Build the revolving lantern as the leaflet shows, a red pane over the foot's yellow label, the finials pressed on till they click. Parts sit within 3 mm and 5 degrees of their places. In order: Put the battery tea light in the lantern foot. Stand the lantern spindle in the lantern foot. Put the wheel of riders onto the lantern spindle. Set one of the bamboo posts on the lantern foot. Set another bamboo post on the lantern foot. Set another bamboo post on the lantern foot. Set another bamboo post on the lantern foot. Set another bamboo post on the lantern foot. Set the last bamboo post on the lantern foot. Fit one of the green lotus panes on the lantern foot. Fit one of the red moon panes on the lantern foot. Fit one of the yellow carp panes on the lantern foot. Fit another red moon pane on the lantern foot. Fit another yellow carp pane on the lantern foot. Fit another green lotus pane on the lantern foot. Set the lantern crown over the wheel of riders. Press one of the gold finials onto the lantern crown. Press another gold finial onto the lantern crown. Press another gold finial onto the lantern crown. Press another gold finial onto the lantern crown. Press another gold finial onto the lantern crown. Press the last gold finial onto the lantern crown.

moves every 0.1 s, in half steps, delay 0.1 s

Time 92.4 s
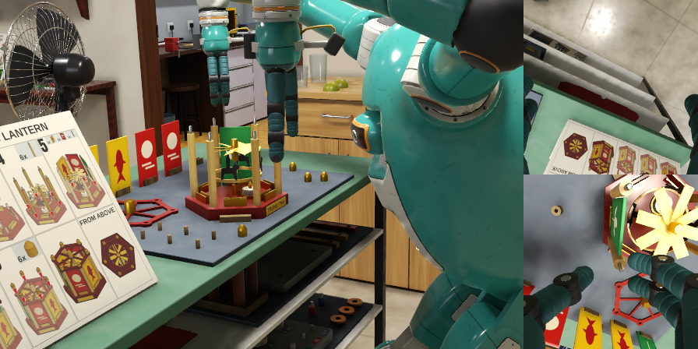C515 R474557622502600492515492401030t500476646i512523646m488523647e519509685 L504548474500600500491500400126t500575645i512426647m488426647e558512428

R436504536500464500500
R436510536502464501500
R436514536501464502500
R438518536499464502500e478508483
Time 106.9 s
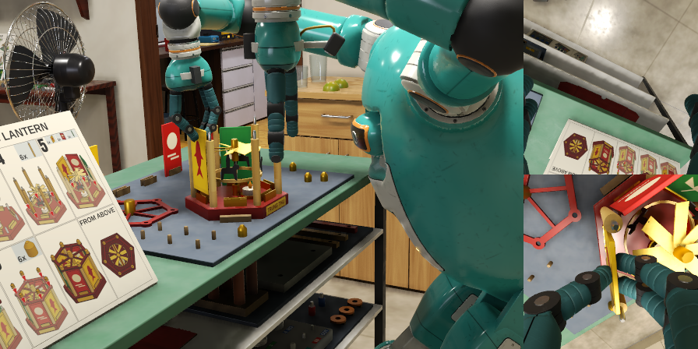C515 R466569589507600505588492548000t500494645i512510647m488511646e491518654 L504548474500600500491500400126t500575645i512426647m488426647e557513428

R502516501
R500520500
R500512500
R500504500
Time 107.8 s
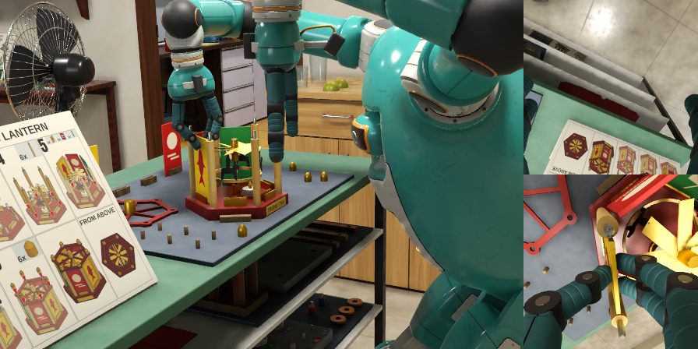C515 R467574589507600505590491543000t500494646i512510647m488511646e491520655 L504548474500600500491500400126t500575645i512426647m488426647e557513428

Rt500497500i500503500m500503500
Ri500504500m500503500
Rt500498500i500502500
Rt500496500i500499500m500501500
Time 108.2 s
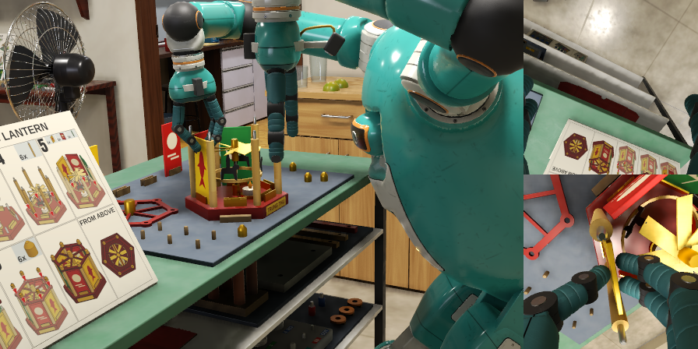C515 R468575589507600505591491540006t500491646i512513647m488514646e491520656 L504548474500600500491500400126t500575645i512426647m488426647e557513428

Ri500499500m500498500
Rm500497500
hold
Rt500496500i500503500m500502500
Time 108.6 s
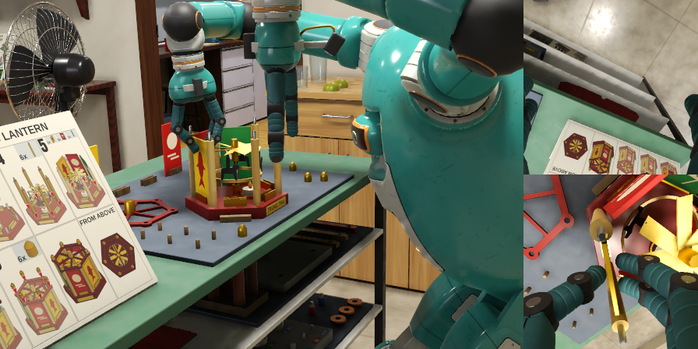C515 R467575589507600505591491540009t500487646i512512647m488513647e491520656 L504548474500600500491500400126t500575645i512426647m488426647e557513428

Rt500489500i500511500m500510500
R500496500
R500488500i500508500m500508500
R500480500
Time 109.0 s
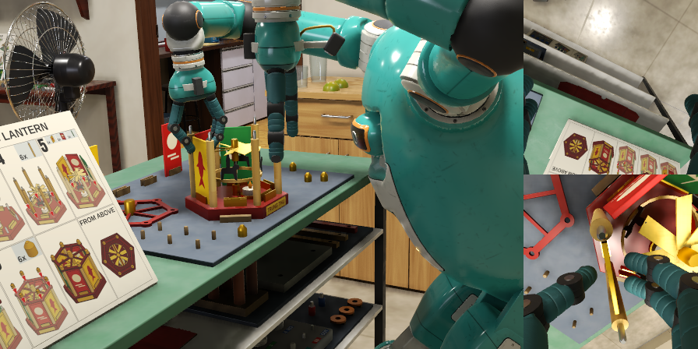C515 R468574589507600505591491540026t500478646i512521647m488521647e491520656 L504548474500600500491500400126t500575645i512426647m488426647e557513428

R500474500
R498466501e502480499
R490460512500506500500e510474507
R482456526500516500500
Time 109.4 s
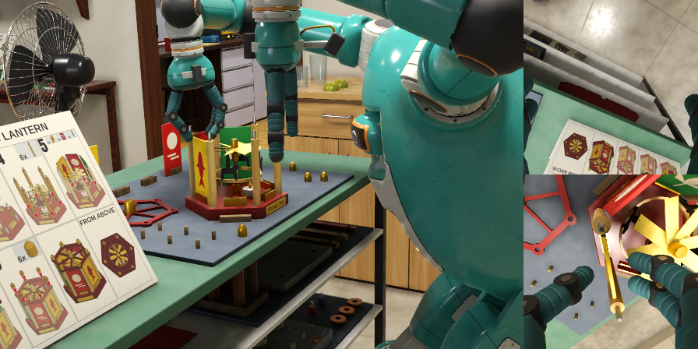C515 R467567590507600504591492540030t500476646i512523647m488523647e491517655 L504548474500600500491500400126t500575645i512426647m488426647e557513428

R469456551500524500500
R456456573499530502500
R458470590499532502500
R463486600500532500500
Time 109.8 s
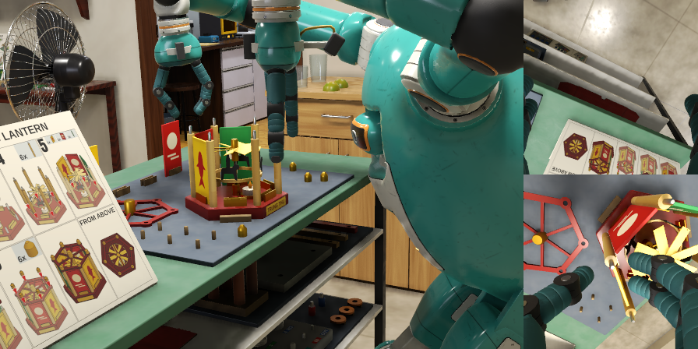C515 R459558603507600502597492521030t500476646i512523647m488523647e495513661 L504548474500600500491500400126t500575645i512426647m488426647e558513428

R470502604500532500500e535502552
R474512605499532502500e539504553
R475520603499532502500e538508548
R473524602500532500500e534512541
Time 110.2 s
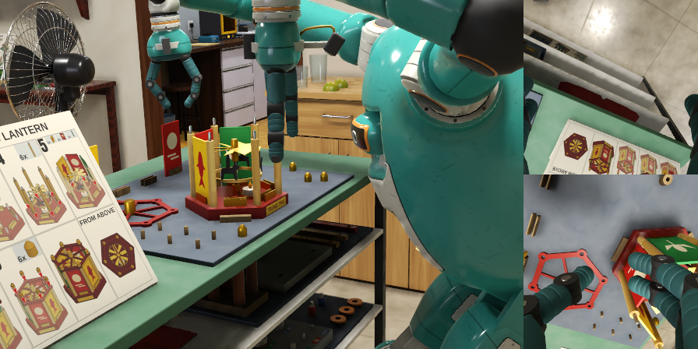C515 R453559626507600500600493497030t500476646i512523647m488523647e503514672 L504548474500600500491500400126t500575645i512426647m488426647e558513428

R471522602500532500500e525510530
R467518603499532502500e522508525
R469520601501532502500
R476526599501532502500
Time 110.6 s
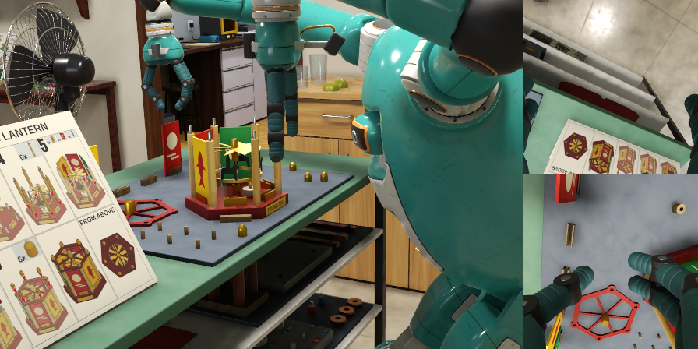C515 R446563648507600497596493473030t500476646i512523647m488523647e509516679 L504548474500600500491500400126t500575645i512426647m488426647e558513428

R484534587500528500500
R489534574500526500500
R493526552501518502500
R497516532501510502500
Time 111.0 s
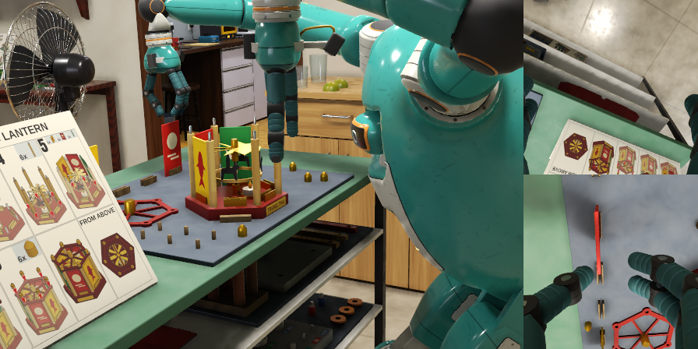C515 R443570666506600496588493453030t500476646i512523647m488523647e512520683 L504548474500600500491500400126t500575645i512426647m488426647e558513428

R498508514
hold
hold
hold
R502506501t500506500i500494500m500495500
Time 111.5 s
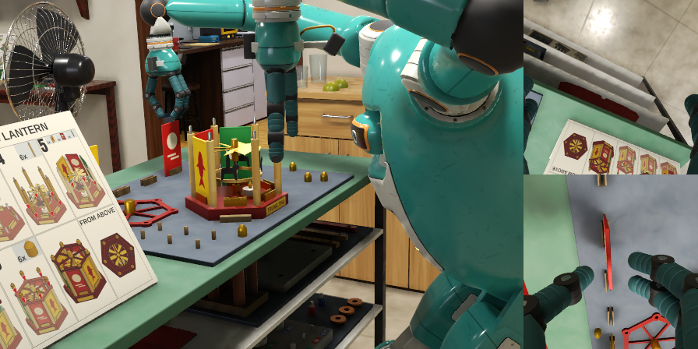C515 R443572669505600497587494451030t500476646i512523647m488523647e513520684 L504548474500600500491500400126t500575645i512426647m488426647e558513428

R501514502502502499500
R501526502t500506500i500494500m500495500
R500534500500500500500t500506500i500494500m500495500
R500532500t500506500i500494500m500495500
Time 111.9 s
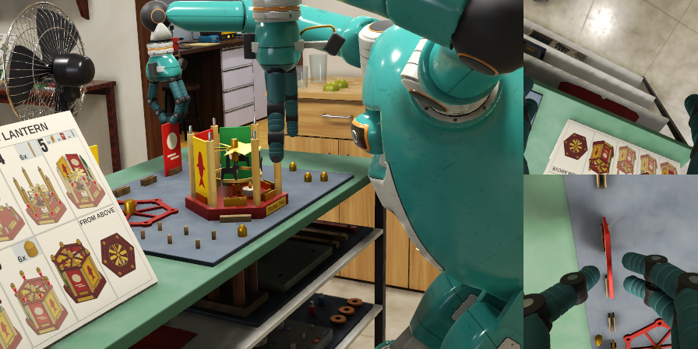C515 R443576670506600498587494450019t500482646i512517647m488518647e513522684 L504548474500600500491500400126t500575645i512426647m488426647e558513428

R502524501t500506500i500494500m500495500e502502501
R500514500t500506500i500494500m500495500
Rt500506500i500494500m500495500
Rt500506500i500494500m500495500
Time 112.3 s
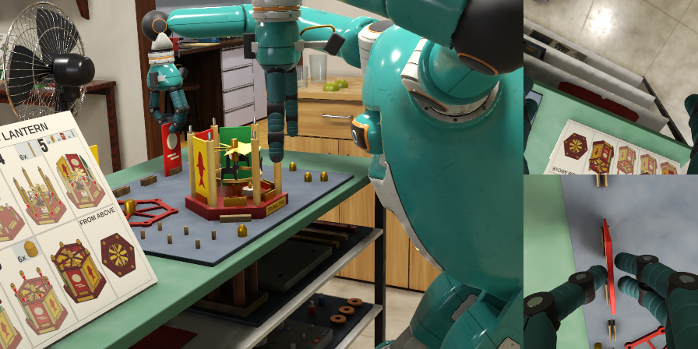C515 R443581670505600497587494451006t500489646i512511647m488513647e513523685 L504548474500600500491500400126t500575645i512426647m488426647e558513428

Rt500502499i500494499m500495500
Ri500499499m500495500
Rt500506498i500496498m500498499
Rt500511496i500494497m500496498
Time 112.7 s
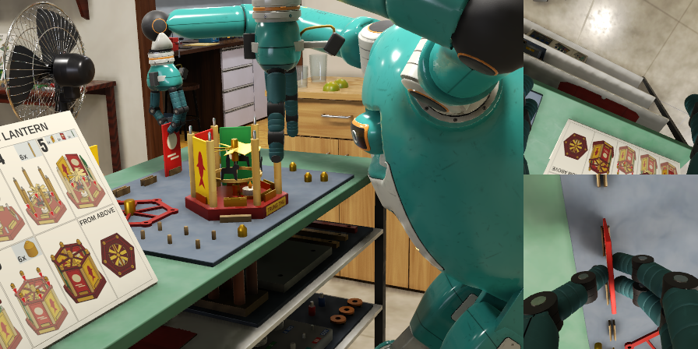C515 R443581670505600497587494451002t500490646i512509647m488509647e513523685 L504548474500600500491500400126t500575645i512426647m488426647e558513428

R500494500t500514494i500490496m500494497
R500486500m500492496
R500474500i500489496
R504464499
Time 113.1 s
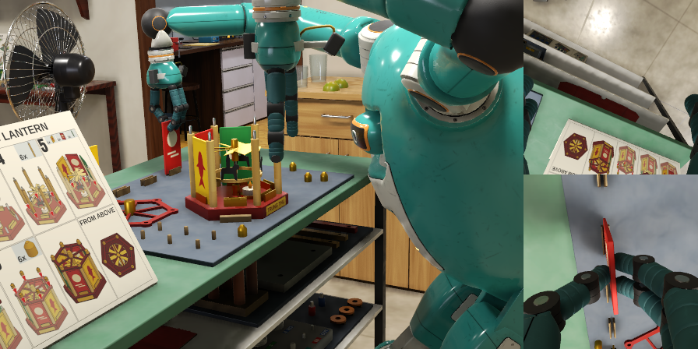C515 R443579670505600497587494451000t500493646i512509647m488509647e513522685 L504548474500600500491500400126t500575645i512426647m488426647e558513428

R513458498
R529456494
R552454484
R575450478
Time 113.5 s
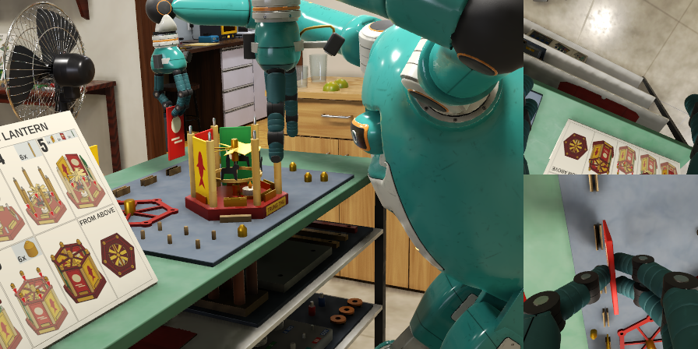C515 R448569668505600497587494450000t500493646i512508647m488509646e516519686 L504548474500600500491500400126t500575645i512426647m488426647e558513428

R587454471
R591462466499500498500
R593468458
R592474454
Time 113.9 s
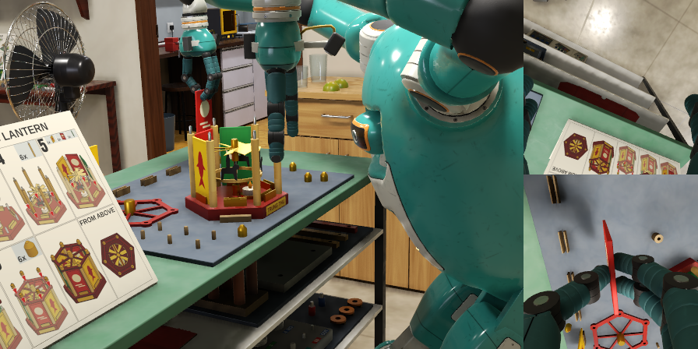C515 R466560661505600497587494450000t500493646i512508647m488509646e529515693 L504548474500600500491500400126t500575645i512426647m488426647e558513428

R591480449
R589482444499500498500
R586484439499500496500
R583484434
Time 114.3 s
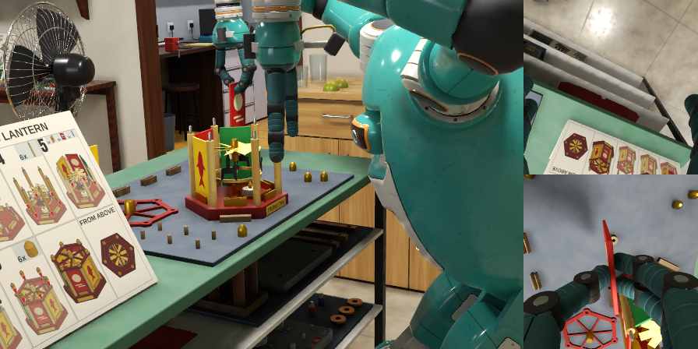C515 R486555650505600497587494450000t500493646i512508647m488509646e540512696 L504548474500600500491500400126t500575645i512426647m488426647e558513428

R578480431
R573476425
R567474419e473480484
R558476415
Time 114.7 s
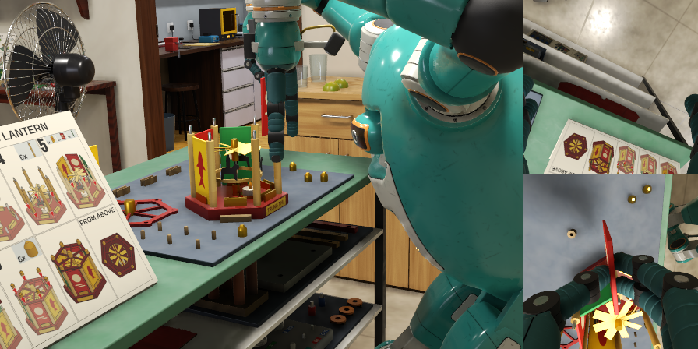C515 R503551634506600497587493450000t500493646i512508647m488509646e541510696 L504548474500600500491500400126t500575645i512426647m488426647e558513428

R551478408
R546486405
R537500400
R529516400e413472432
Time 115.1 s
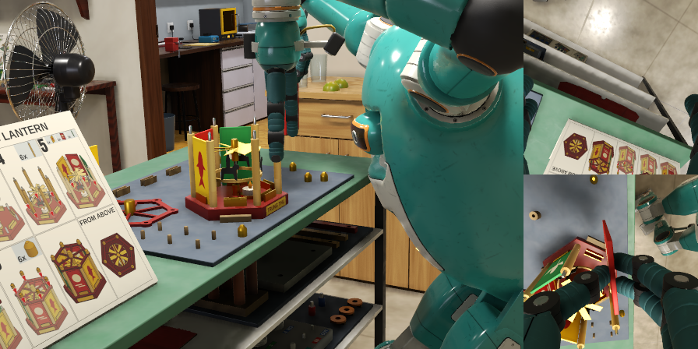C515 R514547615506600497587493450000t500493646i512508647m488509646e529505689 L504548474500600500491500400126t500575645i512426647m488426647e557513428

R512534408e418482429
R494548419e423498428
R472560430497500497500e430516438
R454564441e442526448
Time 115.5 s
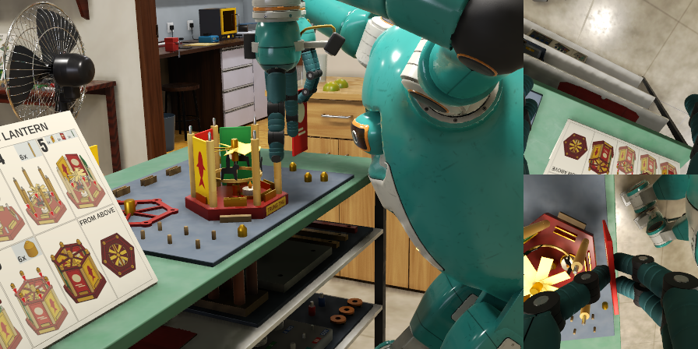C515 R515555596507600497587492451000t500493646i512508647m488509646e510501673 L504548474500600500491500400126t500575645i512426647m488426647e557513428

R448558458
R451546474
R465534486
R477520493
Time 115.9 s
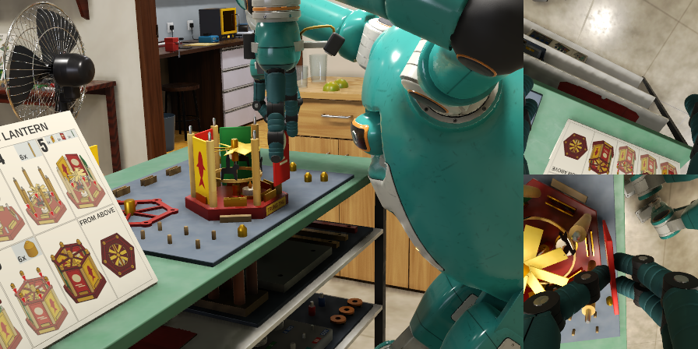C515 R505567588509600496586491451000t500493646i512508647m488509646e500507665 L504548474500600500491500400126t500575645i512426647m488426647e557513428

R488508497
hold
hold
hold
R493502504502506501500
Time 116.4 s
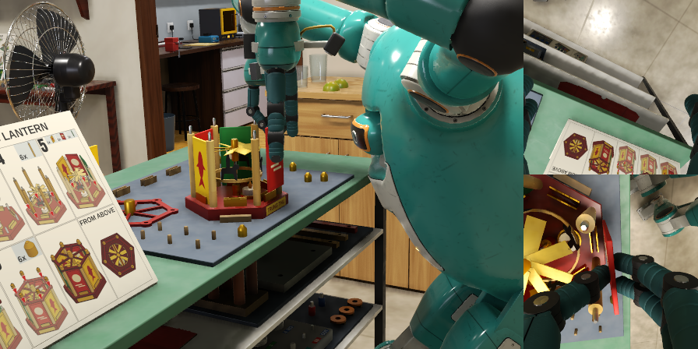C515 R503569587508600496586491451000t500493646i512508647m488509646e499509664 L504548474500600500491500400126t500575645i512426647m488426647e557513428

R487502509502510501500
R485502510
R485504508
R488506505
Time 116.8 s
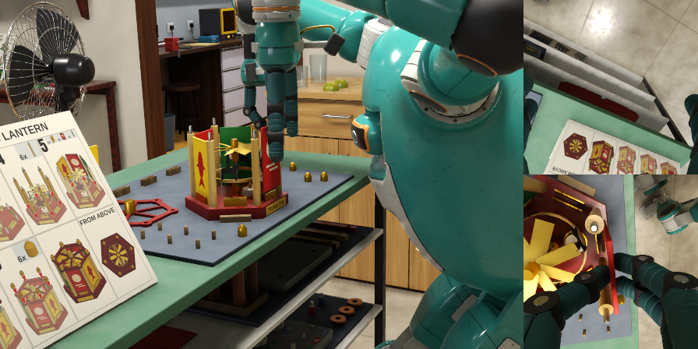C515 R501569589508600496584491447000t500493646i512508647m488509646e499509665 L504548474500600500491500400126t500575645i512426647m488426647e557513428

R493508502
R498514501502500501500
R500520500
hold
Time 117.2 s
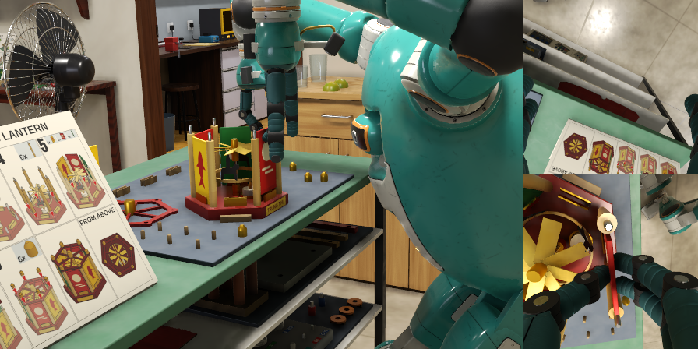C515 R499571589508600497584492447000t500493646i512508647m488509646e499511666 L504548474500600500491500400126t500575645i512426647m488426647e557513428

R500504500
hold
hold
R502508499500508500500t500506498i500495498m500496498
R502514499500516500500t500499500i500499500m500499500
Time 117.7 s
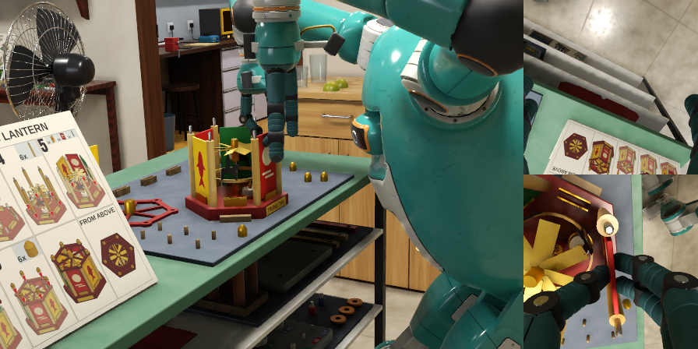C515 R499573589508600497584492447000t500493646i512508647m488509646e499512665 L504548474500600500491500400126t500575645i512426647m488426647e557513428

R502510501500512500500t500498500i500502500m500501500
Rt500497500i500503500m500502500
R500500500t500497500i500505500m500504500
hold
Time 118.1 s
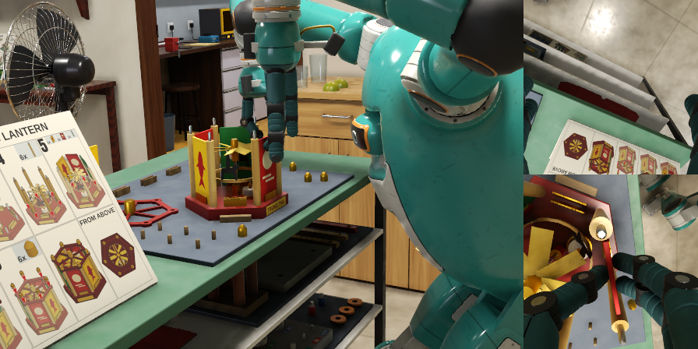C515 R499575589507600496580492440004t500490646i512510647m488511647e499512666 L504548474500600500491500400126t500575645i512426647m488426647e557513428

Rt500497500m500502500
Rt500498499i500500499m500498499
Rt500496499i500502499m500501500
Rt500495499i500504499m500503500
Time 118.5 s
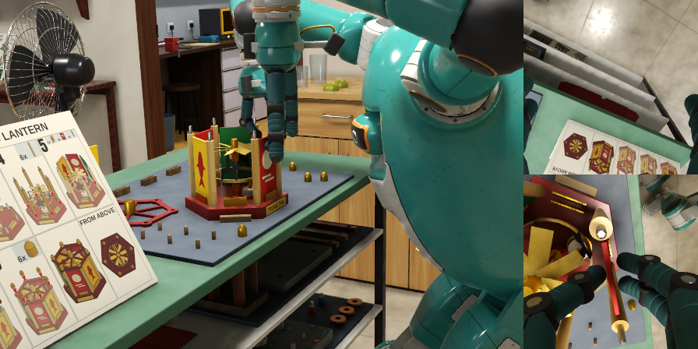C515 R499575589507600496580492440010t500487646i512513647m488514647e499512666 L504548474500600500491500400126t500575645i512426647m488426647e557513428

R500496500
R500488500t500497500
R500480500
R500474500e508480502
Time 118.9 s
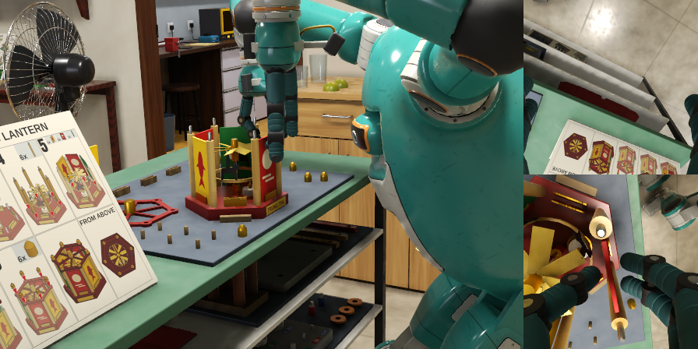C515 R499573589507600496580492441017t500482645i512517646m488516647e499512666 L504548474500600500491500400126t500575645i512426647m488426647e557513428

R500466500
R500454500
R500448500
R500444500
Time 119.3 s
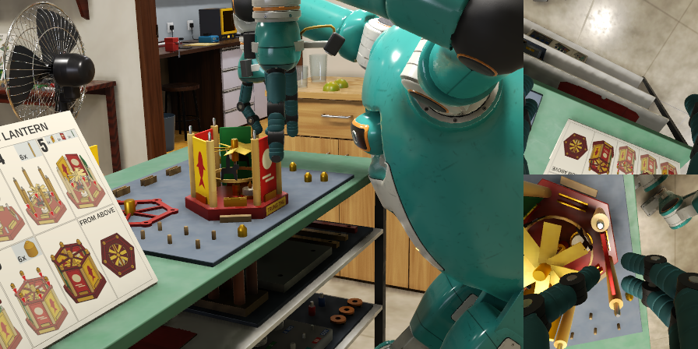C515 R499566589507600496580492440018t500482645i512517646m488517647e500508666 L504548474500600500491500400126t500575645i512426647m488426647e557513428

R500448500
R500468500
hold
hold
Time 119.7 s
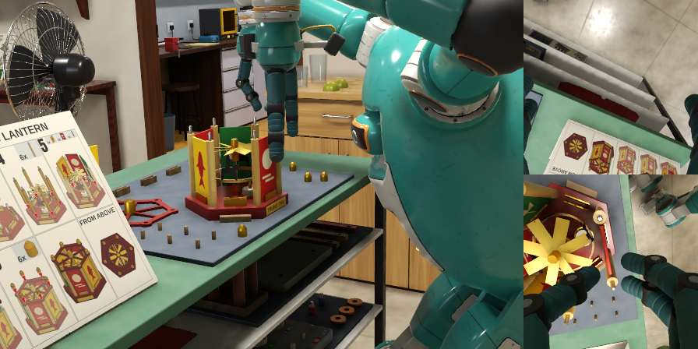C515 R499556589507600496580492440018t500482645i512517646m488517647e502504665 L504548474500600500491500400126t500575645i512426647m488426647e557513428

R500500500
B500500499
B499501495
B498502486
B498504476
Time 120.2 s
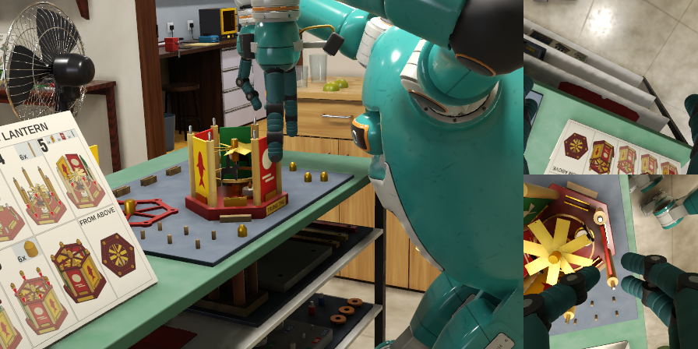C515 R499555590507600496580492440018t500482645i512517646m488517647e503504665 L504548475500600500490500400126t500575645i512426647m488426647e557513428

B498506466
B497508456
B496509448
B495510441
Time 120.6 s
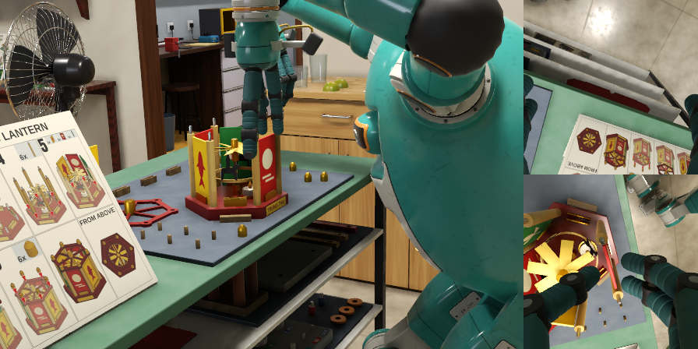C515 R503555596507600496573492432018t500482645i512517646m488517647e514504671 L496548481500600500481500402126t500575645i512426647m488426647e545513429

B495511435
B495512429
B495513425
B494514422
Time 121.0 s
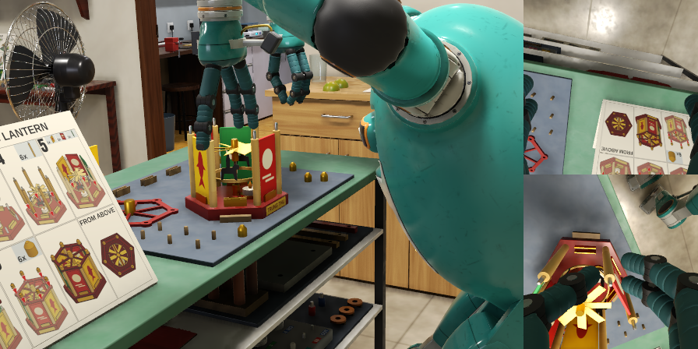C515 R513555606506600494559492419018t500482645i512517646m488517647e538504678 L484548495500600500462500408126t500575645i512426647m488426647e521513435

B494514421
B494514421
B494514422
B495513424
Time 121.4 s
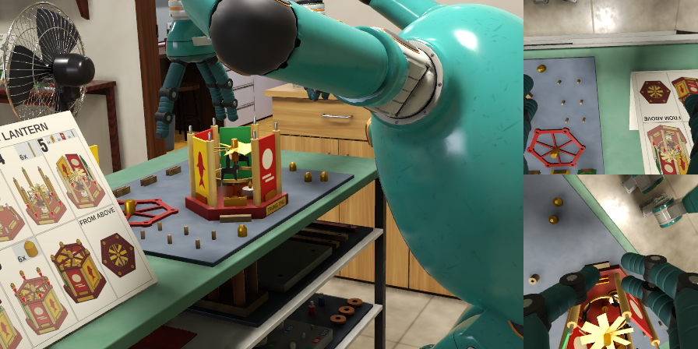C515 R528555616504600493538492408018t500482645i512517646m488517647e569504679 L473548515500600500441500419126t500575645i512426647m488426647e494513448

B495512428
B495511433
B495510440
B496509447
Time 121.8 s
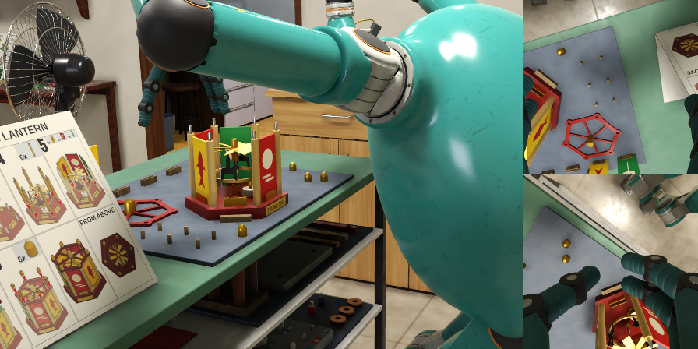C515 R543555622503600492516492402018t500482645i512517646m488517647e597504675 L467548535500600500424500434126t500575645i512426647m488426647e473513465

B497508455
B497507464
B498505473
B499503482
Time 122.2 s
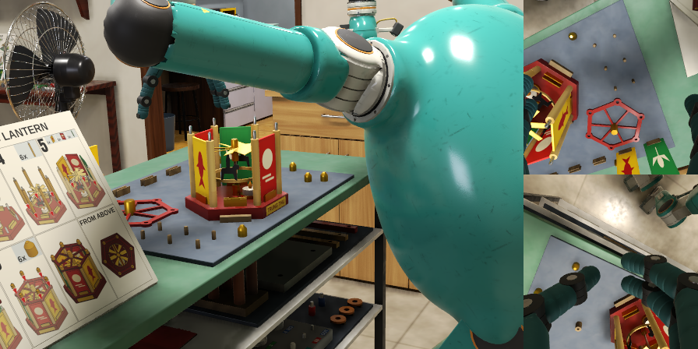C515 R553555624502600492502492400018t500482645i512517646m488517647e614504668 L465548549500600500416500446126t500575645i512426647m488426647e461513479

hold
hold
hold
hold
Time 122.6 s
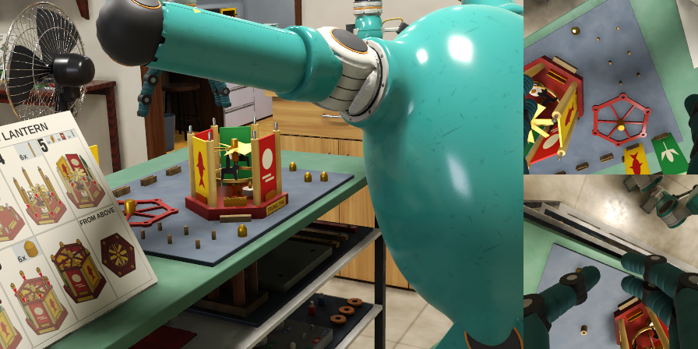C515 R555555624501600492499492400018t500482645i512517646m488517647e618504667 L465548552500600500414500449126t500575645i512426647m488426647e459513482

hold
R518498511500496500500 L486506513500508500500t500497500i500503500m500503500
R537494525502490501500 L471512529500516500500t500488500i500512500m500512500
R559492542502486501500 L456518546501524498500t500488500i500512500m500512500
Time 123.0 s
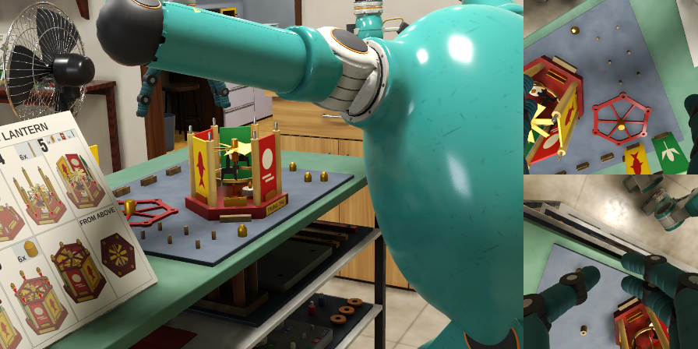C515 R556555625502600492500492400018t500482645i512517646m488517647e620504667 L464549553500600500413500451126t500575646i512427647m488427647e459513482

R574490552502482501500 L442522558501532498500t500490500i500511500m500511500
R585490558504478501500e610508479 L432526564501536498500t500493500i500511500m500511500
R587490558504478501500 L429528567501536498500t500494500i500511500m500511500
R589490559504478501500 L429528567502536499500t500494500i500511500m500511500
